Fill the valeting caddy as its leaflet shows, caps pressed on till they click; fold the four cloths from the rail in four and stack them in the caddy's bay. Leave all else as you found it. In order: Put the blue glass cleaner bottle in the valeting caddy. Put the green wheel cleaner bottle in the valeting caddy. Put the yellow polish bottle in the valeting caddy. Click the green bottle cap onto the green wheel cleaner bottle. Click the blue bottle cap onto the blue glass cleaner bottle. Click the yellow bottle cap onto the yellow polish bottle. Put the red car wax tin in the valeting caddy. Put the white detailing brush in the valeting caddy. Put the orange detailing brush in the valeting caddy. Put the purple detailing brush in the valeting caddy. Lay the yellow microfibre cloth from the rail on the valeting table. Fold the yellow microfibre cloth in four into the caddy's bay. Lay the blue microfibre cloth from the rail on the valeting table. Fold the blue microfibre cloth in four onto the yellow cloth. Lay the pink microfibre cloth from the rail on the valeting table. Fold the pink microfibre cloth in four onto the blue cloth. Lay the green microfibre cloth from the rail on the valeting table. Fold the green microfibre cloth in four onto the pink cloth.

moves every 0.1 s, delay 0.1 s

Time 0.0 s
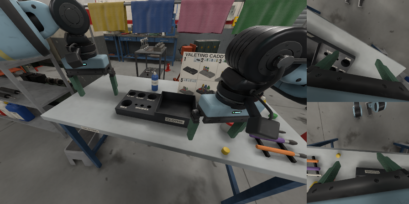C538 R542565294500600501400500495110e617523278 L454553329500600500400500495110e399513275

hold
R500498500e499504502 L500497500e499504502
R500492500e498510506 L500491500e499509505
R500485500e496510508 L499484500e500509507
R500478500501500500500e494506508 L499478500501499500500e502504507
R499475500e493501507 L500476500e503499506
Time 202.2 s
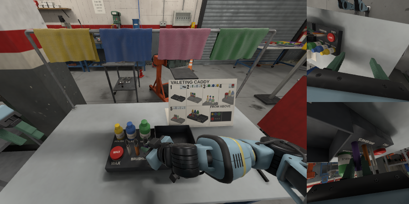C538 R492610311443564551433500426020e600584287 L398582302537593502407537496075e357547227

R500503500
R500501500
hold
hold
R500500500500500500513
R500500500500500500515
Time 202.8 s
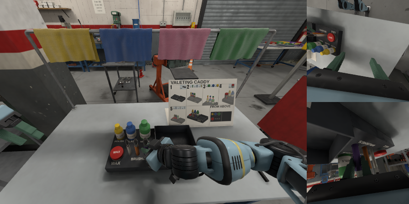C538 R492611311443564551433500426020e600585287 L398582302537593502407537496075e357547227

hold
R500499500
hold
hold
hold
hold
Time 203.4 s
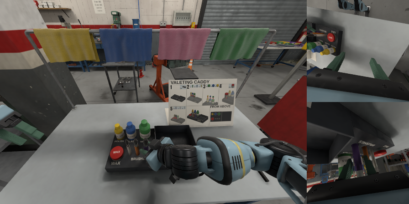C538 R492611311443564551433500426035e600585287 L398582302537593502407537496075e357547227

R502498499
R504496497
R507492494
R510489491
R513486489
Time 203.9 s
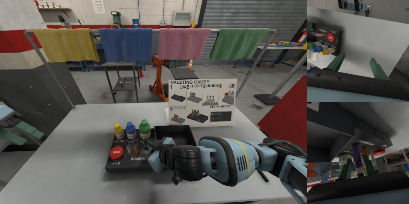C538 R494609309443564551433500426035e601584287 L398582302537593502407537496075e357547227

R514484488
R518482490500501500500
R520481492500502500500
R517486498500503500500
hold
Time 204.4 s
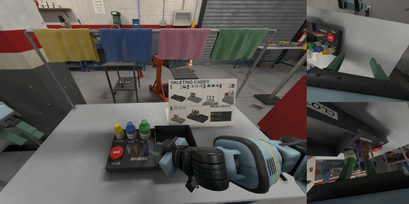C538 R503600304444564553432500427035e609579285 L398582302537593502407537496075e357547227

hold
hold
R500500500
R500499500 L500499500
R500494501e500492500 L500494500e500498500
R500486501e501485497 L500485500501500500500e501492500
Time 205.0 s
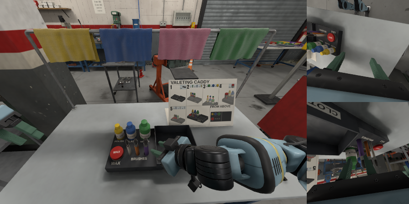C538 R504599304445564553431500428035e610578284 L398582302537593502407537496075e357547227

R500477501501500500500e501479494 L500477500e501486499
R500472500e500475493 L500472500501500500500e502484501
R500469500501500500500e500471493 L500469500501500500500e502483501
R500474500e502472491 L499474500e503482500
R500478500e502473489 L500478499e503482499
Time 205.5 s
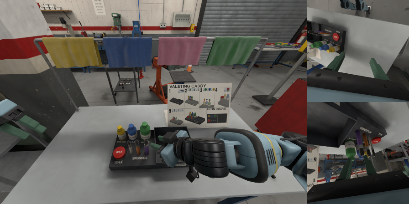C538 R504597310445563554431501428035e610577288 L398580307538593504407538497075e357551233

R500480499500500500500e502473488 L500479500e504483499
R501481499e502473487 L500480500e505485500
R501483500e502474486 L500483500e506488500
R500487500499500500500e502477484 L500488500e507492501
R500495500498500500500e501482483 L500495501498499500500e508496502
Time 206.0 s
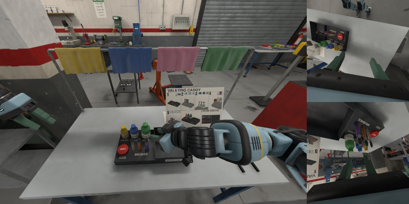C538 R504599322445563555431501428035e610576293 L397582319538593504407538497075e359556245

R500503499e500494489 L499503501e506503503
R500506499498500500500 L500506501
L500504500
hold
hold
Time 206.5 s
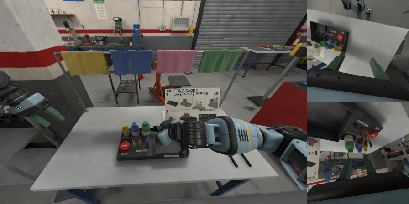C538 R503604328445565552431499428035e610577295 L397587326538593502408538495075e361562252

R501496501500501499506 L502496501500499501500
R502494504500504499500 L504494503500497501497
R503491508499508500500 L507491506501495502500
R504488510498511500500 L510487508502492503500
R506484512497514499500 L514483510502490504500
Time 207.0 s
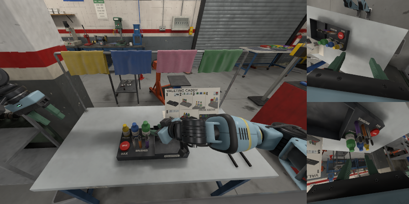C538 R504602330448565555427499432041e609577297 L398585327536593504407536492072e361561254

R507482514496516498503 L515482511502488504495
R508482515496516498500 L515482512503488505500
R508482515496516499500 L515481512503488505497
R507482514496517499500 L516481511503488504500
R507482514497517499500 L516481511503488504497e507489516
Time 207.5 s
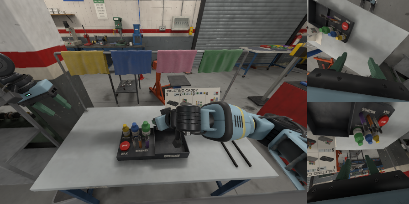C538 R508593337466570562411497455044e602572303 L406575333526596515408529474064e365560262

R507483513497517498500 L515481511502488504500e507484515
R508482513496517498503 L515481511502488504497e508482515
R508481513496516499500e485479510 L515481511503488504500e509481515
R508483513496516499503e487474509 L515482511503488505497e510481516
R508483513497516498500e487470508 L516481511502488505500e511480516
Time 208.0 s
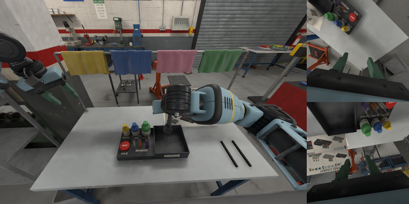C538 R512584344488576564401496485047e592564308 L414565339513596523414523454058e369552270

R507481512497516498500e487468507 L516480511502488504500e513477515
R507482511496517499500e487470505 L515482510502488504500e513478514
R506482511496517499500e487470504 L515482510503488504495e514477513
R506481510497516499503e487470502 L515482510503488504500e514476512
R505481509497516501500e488472501 L514483509502489503500e514477510
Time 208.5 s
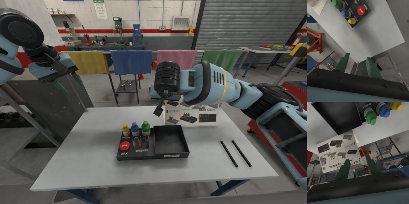C538 R515574351509580559401499516048e585548312 L422556344499596528425518436050e376540278

R503480508498515505500e493475499 L514484508503490500500e512479507
R501479508500514509500e498477497 L515485508503490497500e510482504
R499480507501513510500e500479496 L515486508503491495500e509487504
R499479506501513511500e500479496 L514487508504491494500
R498479505500512511500e500479496 L513488507504491495500
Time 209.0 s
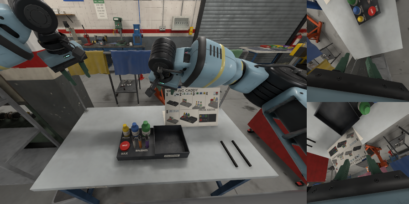C538 R517564355516583553410490543051e582535311 L430547349494595532439522424050e383529283

R498480505500513511500e499479495 L513488507504490495500
R497479505501513511500e498479494 L514487507503490495500
R498478505501513510500e498480494 L514487507503491495500
R498479506501513510500e497485496 L514488507503491495500
R497479506501513511500 L513488507504491495500
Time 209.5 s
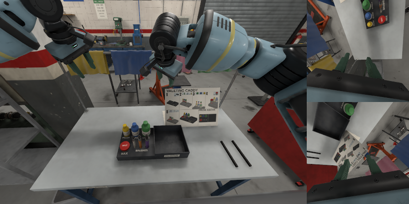C538 R515552358511586550427473562051e581523308 L437541353497593537456532416050e388526286

R497478505501513511500 L513487507504490495500
R498479505501513511500 L514488507504491495500
R498479505500513511500 L514488507503491495500
R498479506500513511500 L513487507503490495500
R498479506501513510500 L513487507503490496500
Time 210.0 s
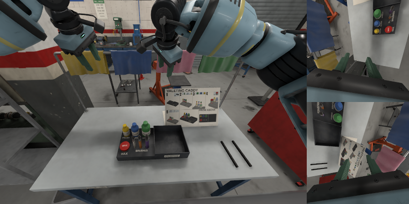C538 R514541360505587549451460577051e579519307 L445534356498591542475540412050e394523289

R497479505501513510500 L513488507504491496500
R497479505501513510500 L513488507504491495500
R497479506501513511500 L513488507503491495500
R498481505501511510500 L512489506503491495500
R499484505501510508500 L510491505503493496500e509492501
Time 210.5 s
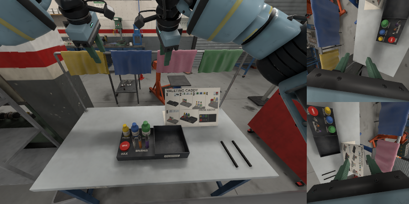C538 R513530363500587549480452585051e575515306 L452527360498588547494547412050e401519292

R499488503501507506500 L507493504502495498500
R498492502500504504500 L504495502501497499500
R499498501
R500500501500501500500
hold
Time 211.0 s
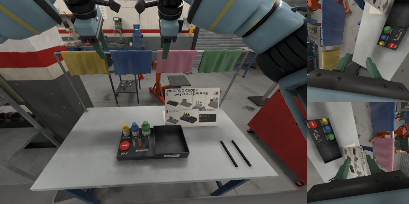C538 R512524365497587549495451587051e573513306 L455524362497587549504549413050e404517293

L500499500
hold
hold
R500500500 B501503500
B504508500
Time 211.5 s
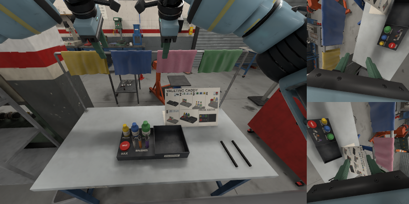C538 R512524365498587550495450587051e573513305 L455524362498587549504549413050e404517293

B507514500
B509519500
B511524500
B513528500
B514532500
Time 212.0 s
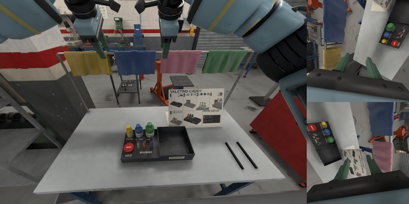C538 R512524365498587550495450587051e573513305 L455524362497587549504549413050e404517293

B515534500
B516536500
B517536500
B517536500
B516535500
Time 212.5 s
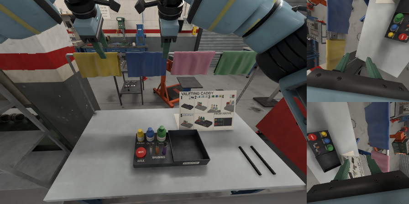C538 R512524365498587550495450587051e574513305 L455524362498587549504549413050e404517293

B515533500
B513530500
B512526500
B510521500
B508517500
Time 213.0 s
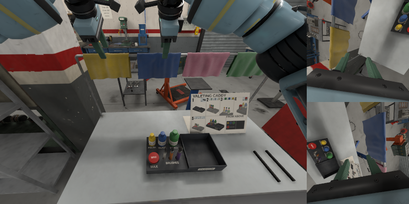C538 R512524365498587550495450587051e574513305 L455524362498587549504549413050e405517293

B505512500
B503506500
hold
hold
B500501500
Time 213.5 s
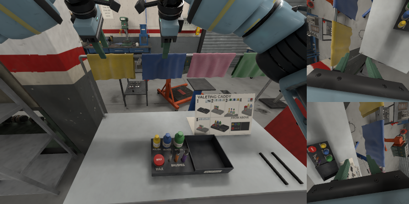C538 R512524365498587550495450587051e574513305 L455524362498587549504549413050e405517293

B501503500
B502504500
B502505500
B502505500
B503506500
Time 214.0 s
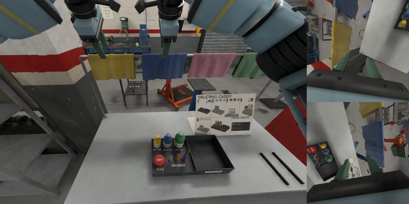C538 R512524365498587550495450587051e574513305 L455524362498587549504549413050e404517293

B503507500
B503507500
B504507500
B504508500
L501500500 B504509500
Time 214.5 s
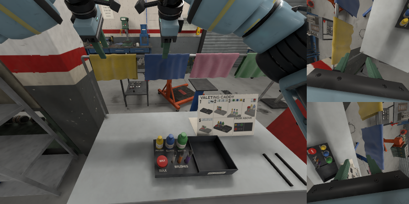C538 R512524365498587550495450587051e574513305 L455524362498587549504549413050e404517293

B504509500
B504509500
B504510500
B505510500
B505510500
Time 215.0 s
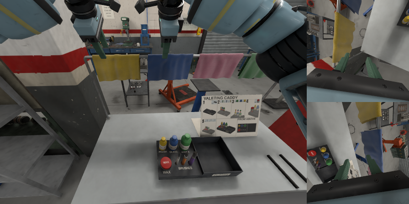C538 R512524365498587550495450587051e573513305 L455524362498587549504549413050e404517293

B505510500
B504510500
B504510500
B504509500
B504509500
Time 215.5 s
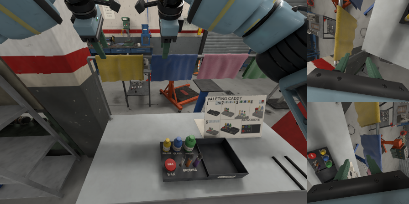C538 R512524365498587550495450587051e573513305 L455524362498587549504549413050e404517293

B504509500
B504509500
B504508500
B504507500
B503506500
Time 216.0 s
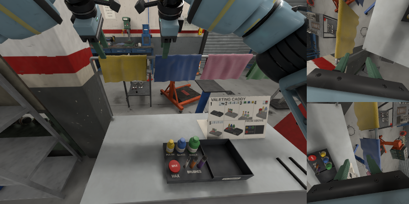C538 R512524365498587550495450587051e574513305 L455524362498587549504549413050e404517293

B503506500
B502506500
B502505500
B502504500
B502503500
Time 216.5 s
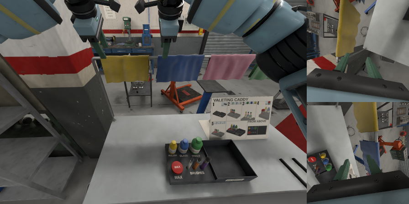C538 R512524365498587550495450587051e574513305 L455524362498587549504549413050e404517293

hold
B500501500
hold
hold
hold
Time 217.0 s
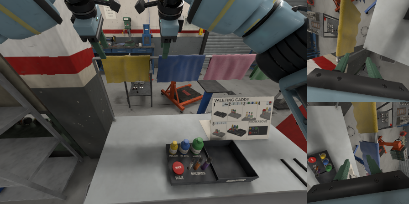C538 R512524365498587550495450587051e573513305 L455524362498587549504549413050e404517293

hold
hold
hold
hold
hold
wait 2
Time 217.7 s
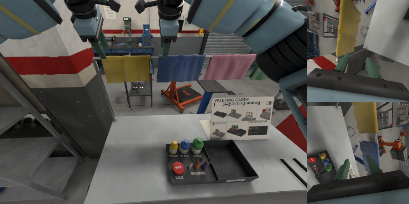C538 R512524365498587550495450587051e573513305 L455524362498587549504549413050e404517293

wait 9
B501499501
B506495509
B514488522
B522481533
B524480536
B519484528
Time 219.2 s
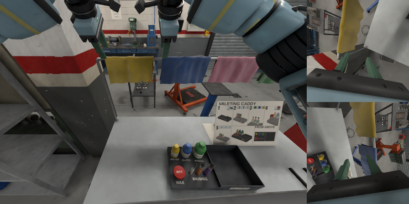C538 R512524365498587550495450586051e574513306 L455524362498587550504550413050e405517294

B509493513
hold
hold
hold
hold
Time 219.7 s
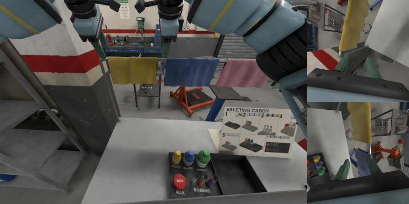C538 R512524365498587550495450587051e574513306 L455524362498587550504550413050e405517293

hold
hold
hold
hold
hold
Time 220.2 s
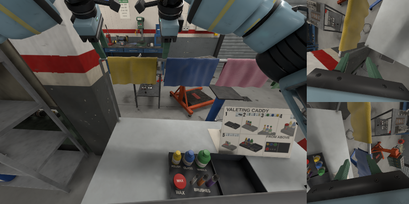C538 R512524365498587550495450587051e574513305 L455524362498587549504549413050e404517293

R499501503 L499501504
R496501506500501500497 L497501508500501500500
R491501509500503500497 L495502514500503500500
R487502513500504500500 L493503520500504500497
R484504517500505500500 L491505526500504500500
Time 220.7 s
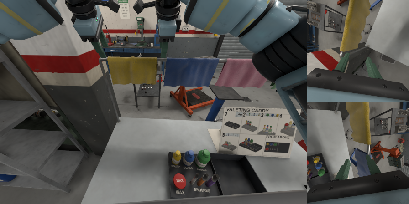C538 R510525367499587550497450587048e570513306 L454524365498587549502549413050e405517293

R483504520501505500500 L490505529500504500500
R485504519501504500500 L492505527501504500500
R489504517501504500500 L494505523501504500500
R494506516 L497507520
R497507516 L499508518
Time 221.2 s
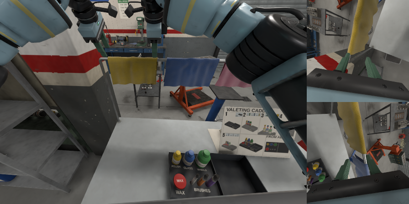C538 R503527377503587550504450587048e555513305 L450527379502587550495550413047e410519297

R500507515 L501508515500500500500
R501506512 L500506512
R500504507 L500504508
R500502504 L500502504
R500501502 L501501502
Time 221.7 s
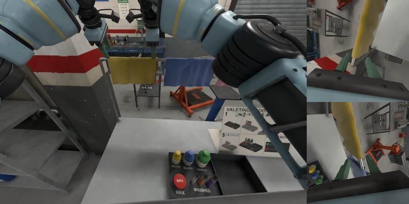C538 R502530383503587550505450587048e548515305 L449530386503587550495550413047e416520299

hold
hold
hold
R500502502 L499502501
R500505504 L499505504
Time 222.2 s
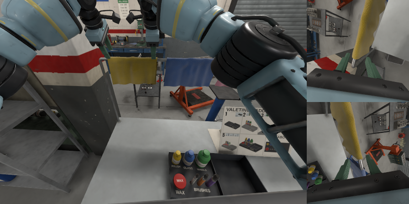C538 R502531384503587550505450586048e548515305 L450531387503587550495550414047e416521299

R500509507 L498509507
R500512510 L498511509
R500513510 L498512510
R500512510 L499512510
R501509509 L499511508
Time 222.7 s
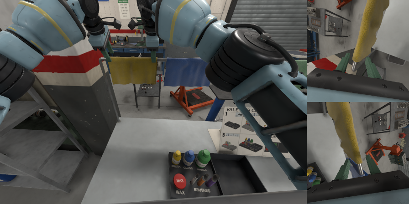C538 R502536388503587550505450586048e546518306 L449536391503587550495550414047e418523300

R501507508 L499508506
R501502506 L499504504
R500499505
R499497504
hold
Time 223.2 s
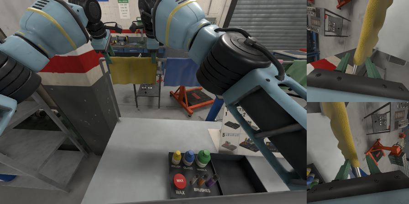C538 R502538392503587550505450586048e540519305 L448538394503586550495550414047e420524302

R500499501
hold
hold
hold
hold
R500500501
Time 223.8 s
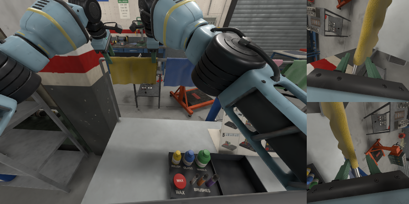C538 R502538393503587550505450586048e537519304 L448539394503587550495550414047e419524302

R500500502e484500493
R500501502e485501494
R500502502
R501504503500500500497 L500501500
R501504503
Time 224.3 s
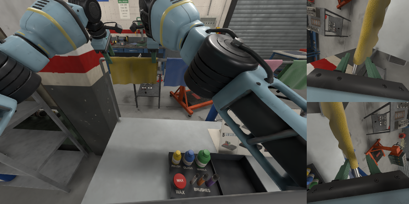C538 R503538393503587550505450587048e533520302 L448538394503586550495550414047e420524302

R500504503e503502502
R500503503
R501504503
R501503503e499501500
Re498501499
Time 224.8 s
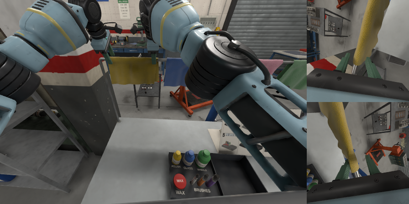C538 R502540394503587549505450587045e533520302 L448538393503587550495550414047e419525301

hold
hold
R500500501
hold
hold
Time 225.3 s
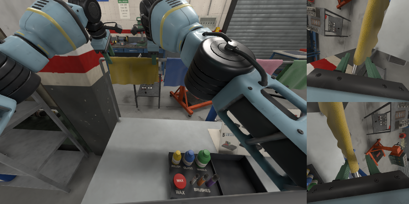C538 R503541394503587550505450587045e532521302 L448538394503586550495550414047e419525302

hold
hold
hold
hold
hold
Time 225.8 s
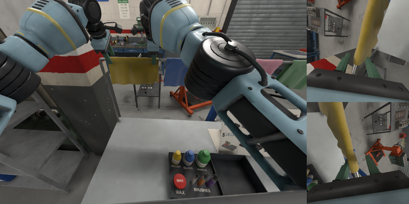C538 R503541394503587550505450587045e532521302 L448538394503586550495550414047e419525302

hold
hold
hold
hold
R499500500e507500503 L500501501500500500497
R499501499500500500497e515501507
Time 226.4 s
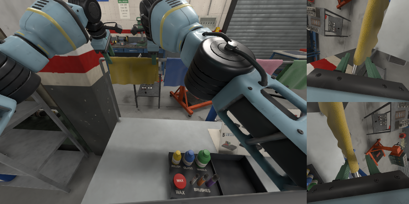C538 R503541394503587550505450587045e532521302 L448538394503586550495550414047e419525302

R499502498e522501508
R500502495500500500496e525501509 L501502501500500500494e501497499
R500500493 L500501501
R500497493 L500500501
R500500494 L500504501
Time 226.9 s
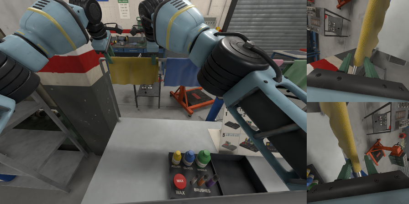C538 R502541392503587550505450586039e542521306 L448539394503586550495550414038e419524301

R499499496
hold
R500499499500500500497 L500499500500500500497
hold
hold
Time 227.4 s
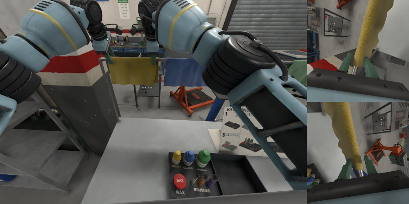C538 R502541391503587550505450587036e545521307 L449540394503586550495550414035e420524301

hold
hold
hold
R500500500500500500497 L500500500500500500497
R500500500500500500496
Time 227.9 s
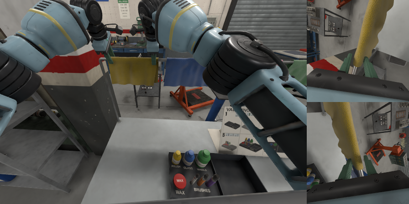C538 R502541391503587550505450587036e545521307 L449540394503587550495550414035e420524302

L500500500500500500497
R499500500500500500497
L500500500500500500497
R500500500500500500497
L500500500500500500497
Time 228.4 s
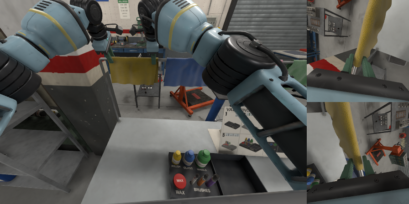C538 R502541391503587550505450587029e545521307 L449540394503587550495550414026e420524302

R500500500500500500497
R500500500 L500500500500500500497
R500500500500500500497
L500500500500500500497
R500500500500500500497
